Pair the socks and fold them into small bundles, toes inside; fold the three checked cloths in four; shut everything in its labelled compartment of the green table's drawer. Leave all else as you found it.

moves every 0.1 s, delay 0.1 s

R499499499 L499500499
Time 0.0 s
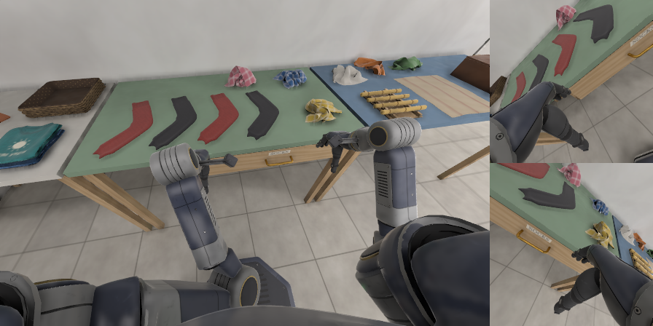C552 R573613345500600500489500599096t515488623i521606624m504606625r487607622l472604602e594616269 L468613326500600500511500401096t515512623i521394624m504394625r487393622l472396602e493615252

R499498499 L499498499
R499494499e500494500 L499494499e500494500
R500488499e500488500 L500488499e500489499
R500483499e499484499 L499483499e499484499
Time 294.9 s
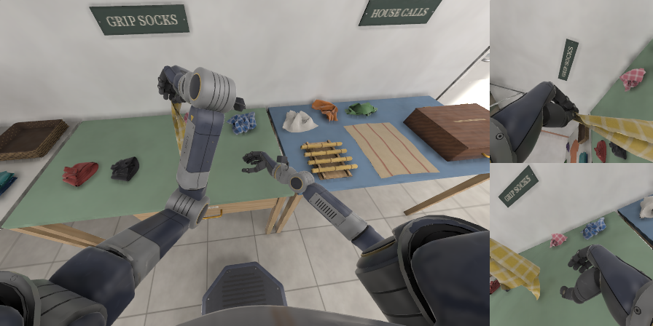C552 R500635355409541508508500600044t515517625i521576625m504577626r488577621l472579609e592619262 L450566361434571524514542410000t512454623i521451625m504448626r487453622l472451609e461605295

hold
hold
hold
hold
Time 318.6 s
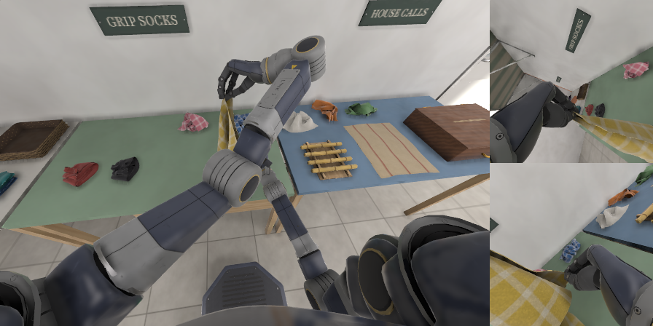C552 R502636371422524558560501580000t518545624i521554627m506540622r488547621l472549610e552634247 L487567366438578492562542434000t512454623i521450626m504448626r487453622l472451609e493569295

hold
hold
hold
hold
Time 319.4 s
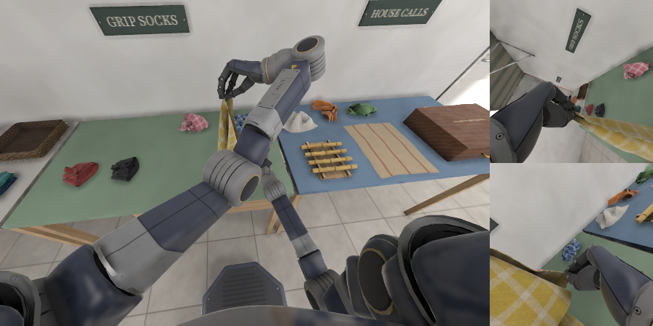C552 R502636371422524558560501580000t519545624i521554627m506540622r488547621l472549610e552634247 L487567366438578492562542434000t512454623i521450626m504448626r487453622l472451609e493569295

hold
hold
hold
hold
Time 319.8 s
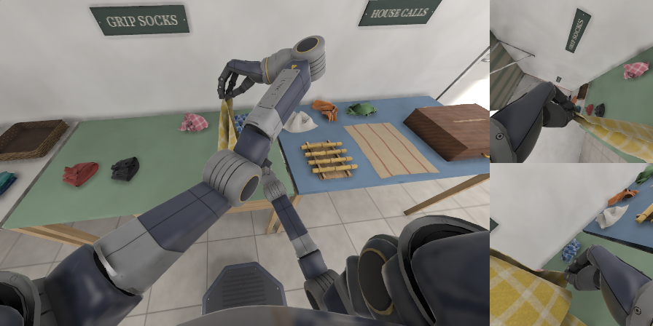C552 R502636371422524558560501580000t519545624i521554627m506540622r488547621l472549610e552634247 L487567366438578492562542434000t512454623i521450626m504448626r487453622l472451609e493569295

hold
R503498499500498497500 L495500498501502498500
R506495498500496494500 L491500497502505497500
R507492497499494492500 L487501496503508496500
R508490496499493490500 L483502495503510494500
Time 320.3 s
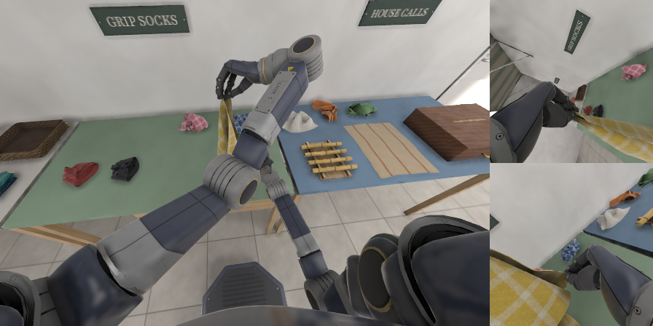C552 R503635371422528556558498582000t518545624i521554627m506540622r488547621l472549610e551634247 L485567366440580495561542432000t512454623i521450626m504448626r487453622l472451609e492574294

R509488496499492488500 L481503494503511494500
R509486496499491487500 L481504494504511494500
R509485496499491487500 L482504494504511494500
R508485496499492488500 L482504494504511493500
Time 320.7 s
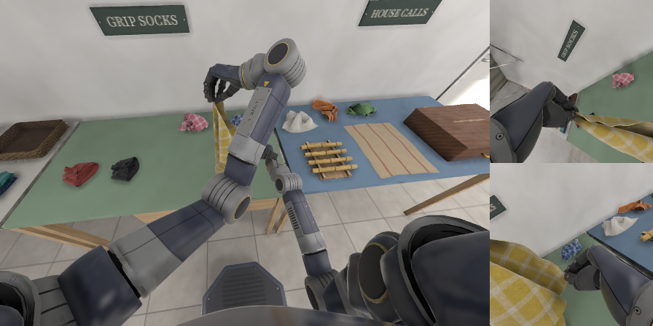C552 R507631369422542546547491588000t518546623i522554627m506540622r488547621l472549610e552634249 L478569365448585509553540425000t512454623i521450625m504447626r487453622l472451609e488588292

R507484497499492488500e512500517 L482505494504511493500
R506484497499492487500 L483506494504511494500
R506484496499492487500 L483506494504512494500
R504483496499491488500 L483506494504512493500
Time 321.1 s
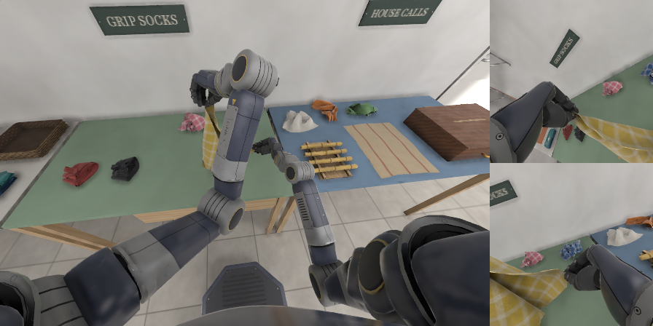C552 R511625368426557536534485593000t518546623i522554627m506540622r488547621l472549610e556634255 L471571364459589522543540419000t512454623i521450625m504447627r487453622l472451609e484598289

R503482496499492488500 L482507494503511493500
R502481496501493488500 L483507494503511493500e493513492
R501480496503493488500 L483507494502512493500
R502480496504493487500 L484508493501512493500
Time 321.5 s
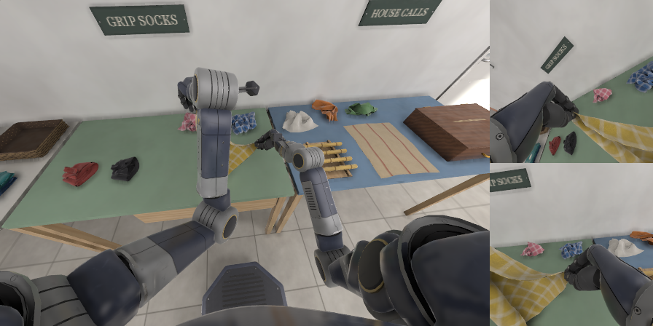C552 R513618366434570527519481596000t519546623i522554627m505540621r488547621l472549610e562632264 L465574362474591532533540414000t512454623i521451625m504447627r487453622l472451609e480605285

R501479495505493487500 L484509493501512493500
R500477495505494488500 L484510493500512492500
R500476495505494488500 L484510493500512492500
R500475496505493488500e516486526 L484511492501512493500
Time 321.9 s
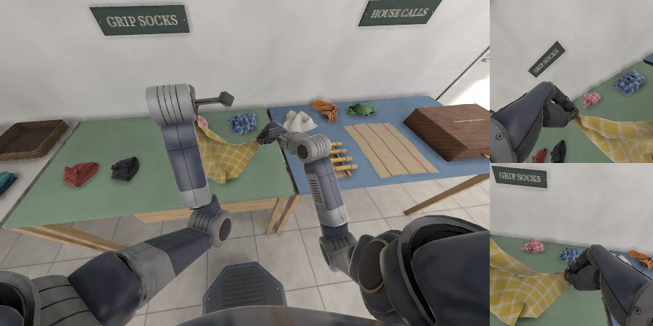C552 R514610365446580526505472596000t518546623i522554627m505539621r488547621l472549610e566628273 L459579360491593537520538410000t512454623i521451625m504447627r487453622l472451609e476609284

R499474496505493488500 L484512492501512493500
R500473495505494488500 L485512492500512492500
R499473495505494488500 L486512492500512492500
R499474496504494489500 L487512492501511493500
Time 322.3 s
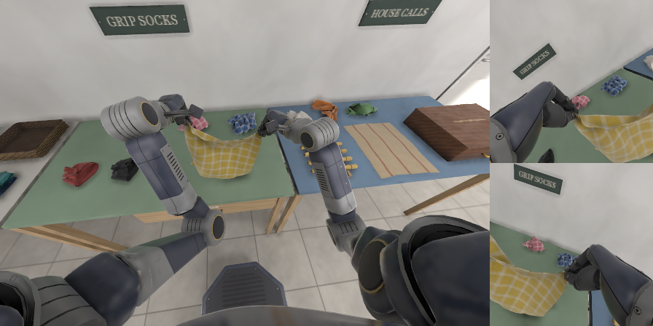C552 R515599363459587528490466593000t518546623i522554627m505539621r488547621l472549610e573622284 L453584357508592537508537407000t511454623i521451625m504447627r487453622l472451609e471612284

R499478496503495491500 L489510493501509495500
R499484497503497493500 L492508494500507496500
R499491498502498496500
L499501498500501499500
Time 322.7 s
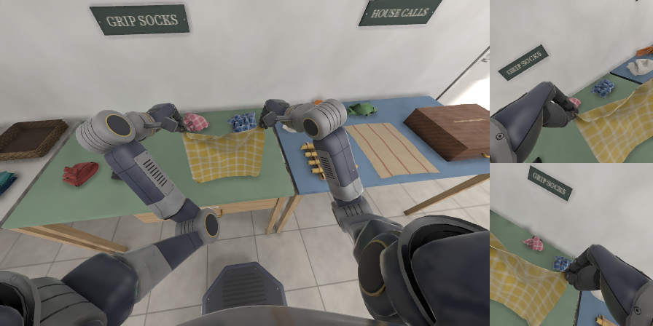C552 R515590362470591530478463590000t518546623i522554627m505539621r488547621l472549610e576614293 L449589355521591536498537407000t511454623i521452625m504447627r487453622l472451609e467614283

L500500499
hold
hold
R500499499
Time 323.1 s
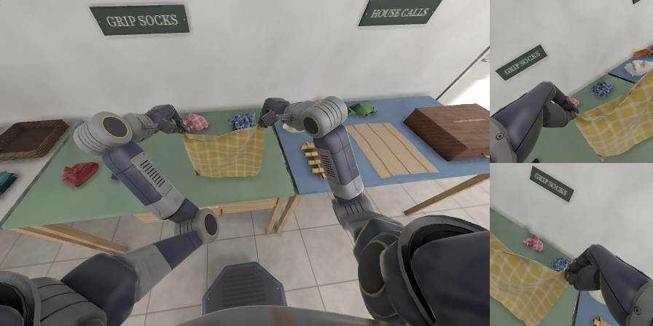C552 R515589362471591530477463590000t518546623i522554627m505539621r488547621l472549610e576613294 L448589354522591536497537407000t511454623i521452625m504447627r487453622l472451609e467615283

hold
hold
hold
hold
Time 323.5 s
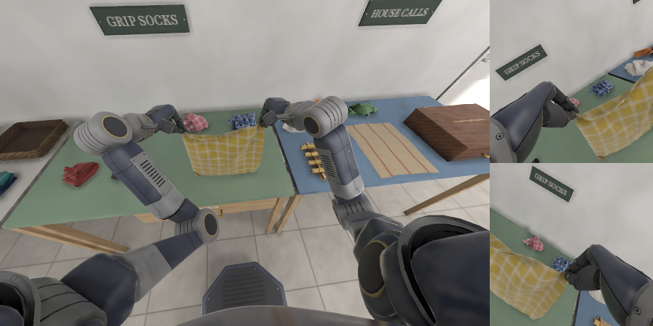C552 R515589362471591530477463590000t518546623i522554627m505539621r488547621l472549610e576613294 L448589354522591536497537407000t511454623i521452625m504447627r487453622l472451609e467615283

hold
hold
hold
hold
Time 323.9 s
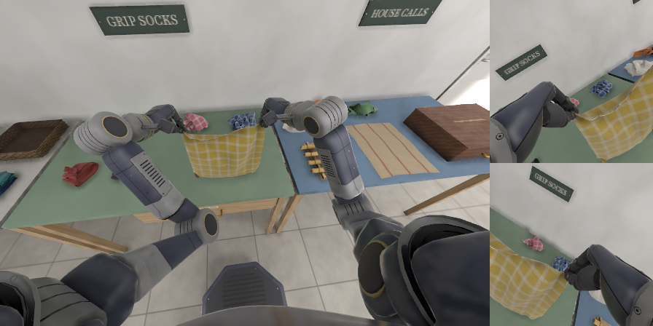C552 R515589362471591530477463590000t518546623i522554627m505539621r488547621l472549610e576613294 L448589354522591536497537407000t511454623i521452625m504447627r487453622l472451609e467615283

hold
hold
hold
hold
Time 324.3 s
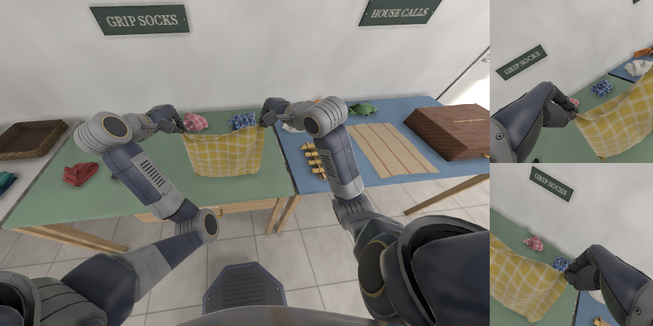C552 R515589362471591530477463590000t518546623i522554627m505539621r488547621l472549610e576613294 L448589354522591536497537407000t511454623i521452625m504447627r487453622l472451609e467615283

hold
hold
hold
hold
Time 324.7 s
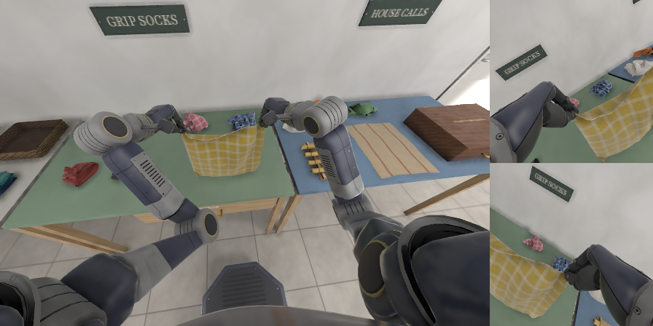C552 R515589362471591530477463590000t518546623i522554627m505539621r488547621l472549610e576613294 L448589354522591536497537407000t511454623i521452625m504447627r487453622l472451609e467615283

hold
hold
hold
hold
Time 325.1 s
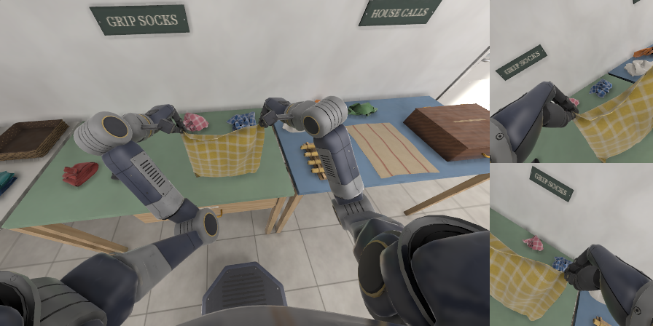C552 R515589362471591530477463590000t518546623i522554627m505539621r488547621l472549610e576613294 L448589354522591536497537407000t511454623i521452625m504447627r487453622l472451609e467615283

hold
hold
R504499492 L503499492
R510499484499500500500 L508499484499500500500
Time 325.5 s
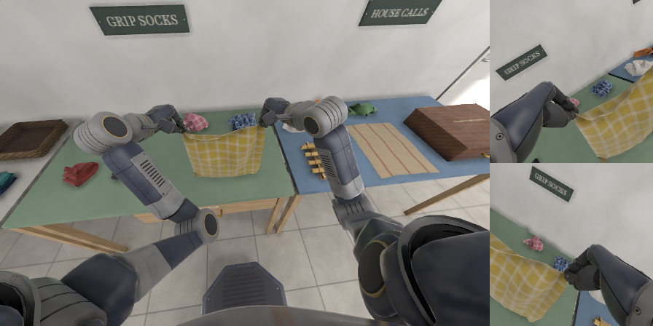C552 R515589362471591530477463590000t518546623i522554627m505539621r488547621l472549610e576613294 L449589354522591536497537407000t511454623i521452625m504447627r487453622l472451609e467615283

R515499477498500499500 L512499477498500500500
R518499473497500499500e510503490 L514499473497500500500
R517499472497500499500 L513499471497500500500
R514499472497500499500 L511499472497500500500e507502494
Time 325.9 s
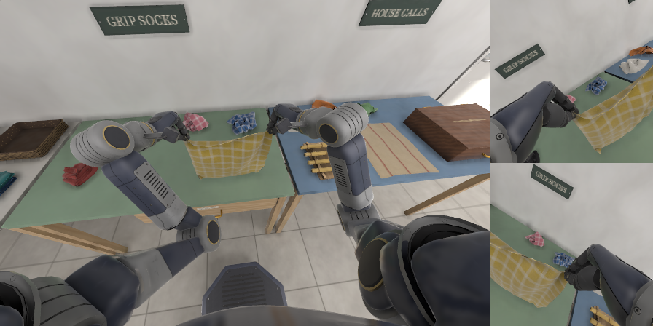C552 R522589352472592527477466591000t518546623i522554627m505539621r488547621l472549610e579615290 L454589344521592533498534406000t511454623i521452625m504447627r487453622l472451609e469617280

R509500473497500499500 L507500473497500500500e506501495
R506500474497500499500 L505500473497501499500
R504501473 L504502473497501500500
R502503473498499499500 L503503474e505503492
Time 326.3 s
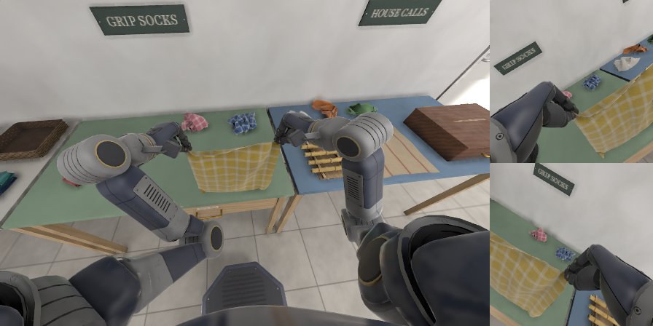C552 R526589340473593524477469592000t518546623i522554627m505539621r488547621l472549610e581617286 L457589332522593529497531405000t511454623i521452625m504447627r487453622l472451609e471618277

R502505475 L502504476499500500500e528492490
R502506478498500500500 L502506478498500500500e546481489
R501507484498500500500 L502508483e533487488
R501508489 L501509489498500500500
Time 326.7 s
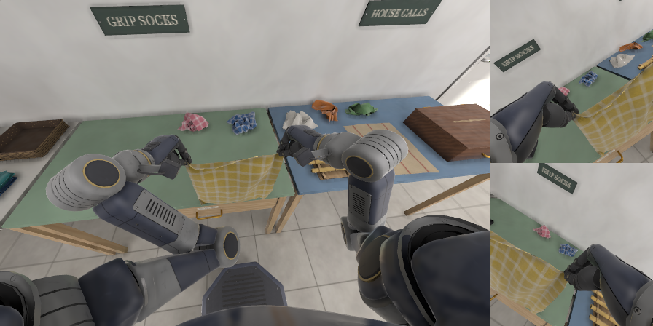C552 R527591330473594522477471593000t518546623i522554627m505539621r488547621l472549610e580620281 L458591323522594527497529404000t511454623i521451625m504447627r487453622l472451609e481615273

R499510493499500499500 L499511493
R498513495 L499513495
R499515496 L499516496
R500517496 L500517496
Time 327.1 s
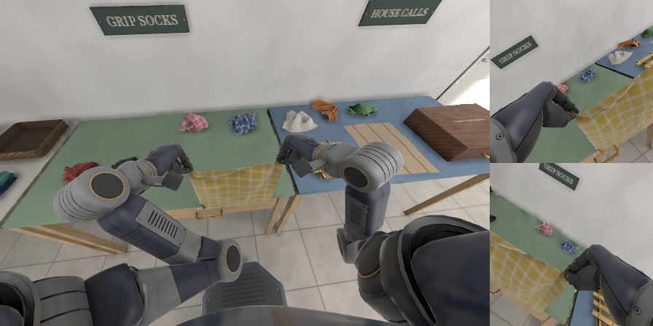C552 R528597328473594521476473593000t518546623i522554627m505539621r488547621l472549610e577624274 L458597320521594526497527404000t511454623i521451625m504447627r487453622l472451609e483618265

R500518496 L500518496
R500518498 L500518497
R499516500501500500500 L499517500501500500500e484514469
R499516503502500500500 L499516504502500500500e482512471
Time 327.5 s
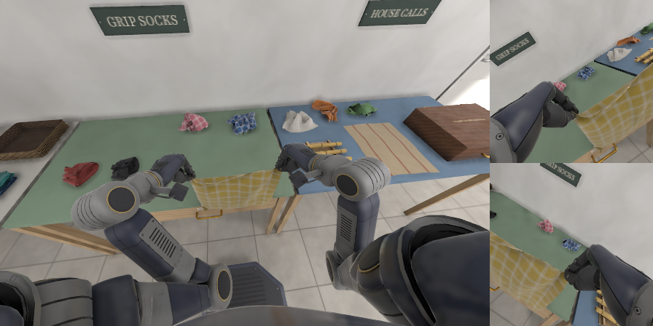C552 R528605327473594521476473593000t518546623i522554627m505539621r488547621l472549610e567631261 L459605319521594526497527404000t511454623i521451625m504447627r487453622l472451609e477626252

R498515511503500499500 L498515512503500501500e483509478
R497514521503501499500 L497514520503499501500
R496514529503501500500 L496514528503499501500
R496514534504500500500 L496514534504500501500
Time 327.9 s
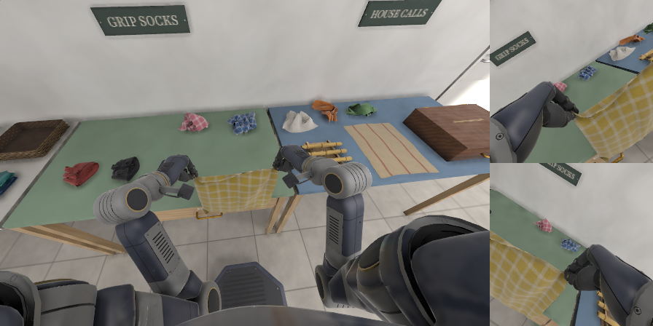C552 R527612335474593524477469592000t518546623i522554627m505539621r488547621l472549610e559633253 L458612327520593530498531405000t511454623i521451625m504447627r487453622l472451609e471630243

R496514535504500500500 L496513536504500501500
R496515535504501500500e511498510 L496514535504499501500e508496513
R496515532504501500500e509498508 L495515532504499501500e506497510
R497516528504501500500e505498506 L496516528504500501500e502498507
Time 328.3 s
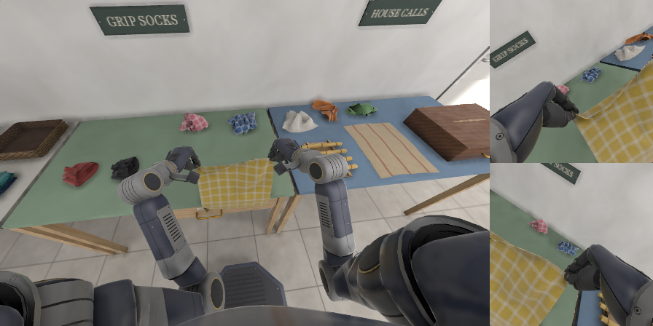C552 R525618350474592529477465591000t518546623i522554627m505539621r488547621l472549610e562633256 L456618342519592534497535407000t511454623i521452625m504447627r487453622l472451609e472628247

R497518525 L496518525503499501500e500499505
R496520524503501500500 L497520524503499501500e500499505
R496521523 L497521523
R497522522503500499500 L498522522502500501500
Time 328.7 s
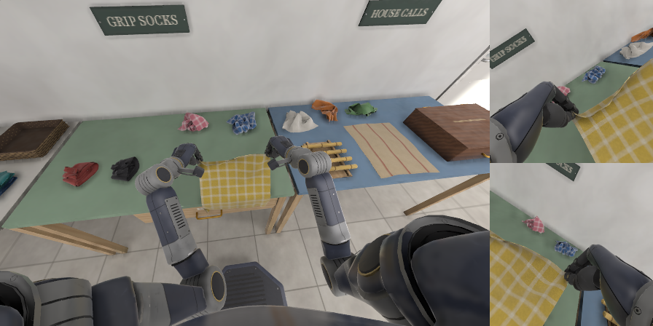C552 R524627362475591533477462590000t519546623i522554627m505539621r488547621l472549610e564632259 L455627354517591538497539408000t511454623i521452625m504447627r487453622l472451609e473628250

R498522520503500499500 L497523521503499502500
R497522518502501500500 L497522519
R498519515502501500500 L498518514502500501500
R498514510 L498513510
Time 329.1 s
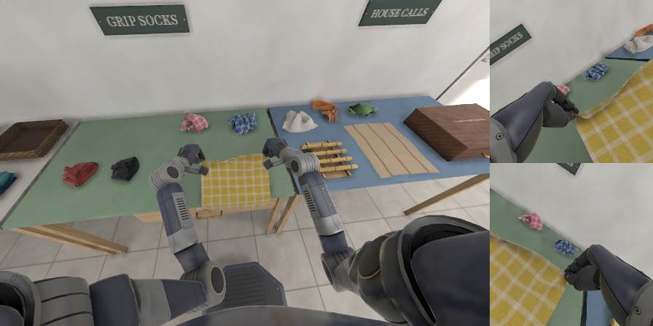C552 R523637371476590535477459589000t519546623i522554627m505539621r488547621l472549610e565631262 L454637363516590540497541409000t511454623i521451625m504447627r487453622l472451609e473627253

R499507504 L499508504
L500502500501499500500
R500499499501500500500
hold
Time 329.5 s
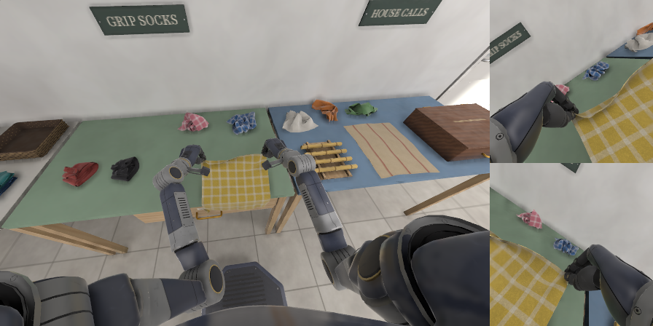C552 R523640373476590536477458588000t519546623i522554627m505539621r488547621l472549610e566631262 L453640365515590541498542409000t511454623i521451625m504447627r487453622l472451609e472627253

hold
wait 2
L500499500
hold
hold
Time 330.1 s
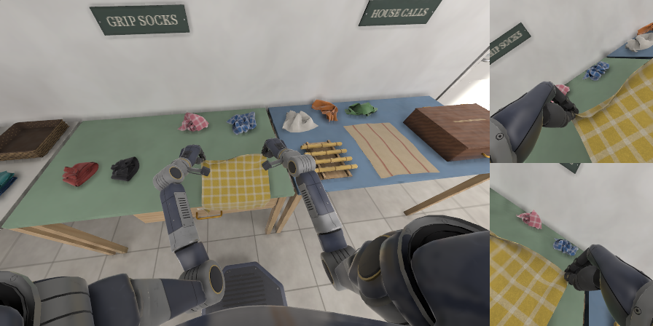C552 R523640373476590537477458588000t519546623i522554627m505539621r488547621l472549610e566631262 L453640366515590542498542409000t511454623i521451625m504447627r487453622l472451609e472627253

hold
R499501504 L499502503
R498504509 L498504509
R498506515 L498506515
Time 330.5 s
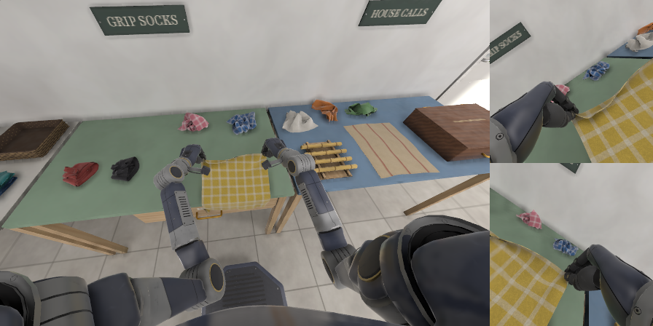C552 R522641375476590537477458588000t519546623i522554627m505539621r488547621l472549610e566631263 L453641367515590541498542409000t511454623i521451625m504447627r487453622l472451609e472627254

R498508519 L498508518e506492519
R498509521 L497509519e505491520
R497509521 L497509520
R497509521 L497509520
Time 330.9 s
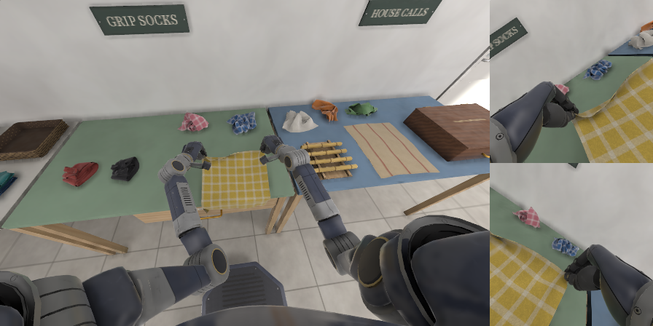C552 R522645384476590537477458588000t519546623i522554627m505539621r488547621l472549610e569628270 L452645375515590541498542409000t511454623i521451625m504447627r487453622l472451609e474624261

R497510521 L497510519
R498509521 L497509519
R498508519 L497508518
R498507515 L498506515
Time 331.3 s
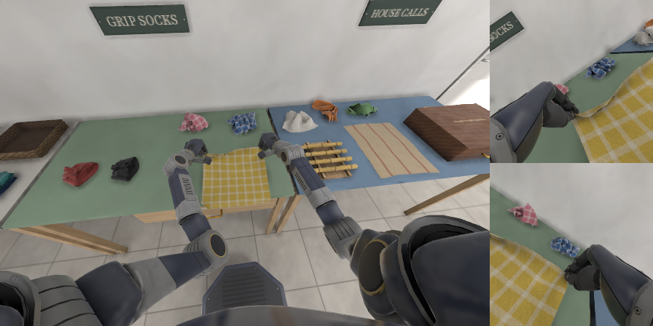C552 R521649393476590537477458588000t519546623i522554627m505539621r488547621l472549610e570625280 L451649384515590541498542409000t511454623i521451625m504447627r487453622l472451609e473621269

R498505511 L498505510
R499502505 L499502504
hold
hold
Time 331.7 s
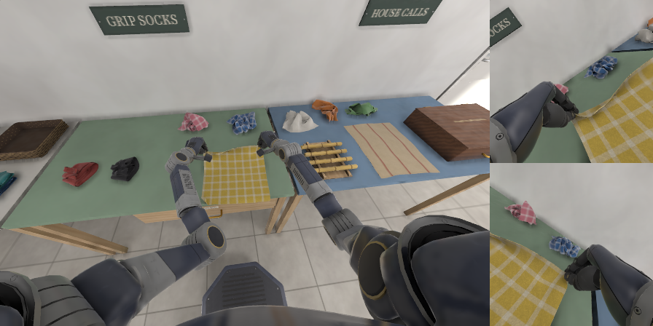C552 R520652397476590537477458588000t519546623i522554627m505539621r488547621l472549610e570622284 L451651388515590541498542409000t511454623i521451625m504447627r487453622l472451609e472619274

L500499499
hold
R500499500
hold
hold
